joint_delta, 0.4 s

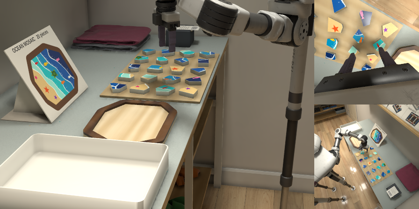R joints -39 104 74 120 69 97 82, 597 -161 155, -1 0 -100, -23 97 0, 69. Torso joints 550. Base. Camera 939 1526 626, -16 -91 -37, -98 18 -2

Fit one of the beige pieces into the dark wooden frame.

R487446607406608456565500 B500500500
